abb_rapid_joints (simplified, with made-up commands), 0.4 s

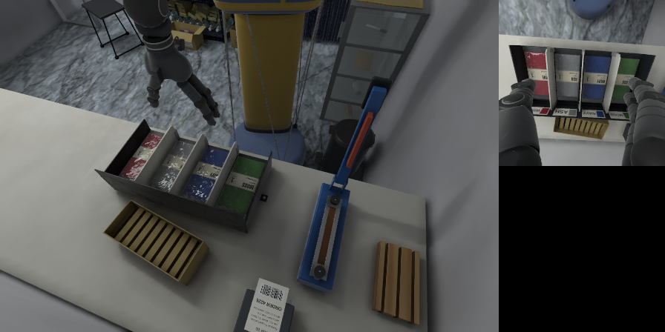R joints 111 43 -117 128 -72 4 96, 603 -209 267, 1 -1 -100, 24 97 0, 152, tips 0 -92 177, 15 90 178, -15 90 178. Torso joints 836. Base. Camera 1087 39 756, -53 -9 -84, -9 100 -5
MoveAbsJ [111.2,42.7,-117.0,127.5,-71.5,4.2,95.9], v10, fine, tool0;
g_MoveTo 152.3;
Set_thumb [0.0,-92.1,176.7];
Set_index [15.2,90.0,177.9];
Set_middle [-15.2,90.3,178.0];
Set_torso [835.9];
Set_base [0.0,0.0,0.0];

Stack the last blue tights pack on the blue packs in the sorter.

Stop;
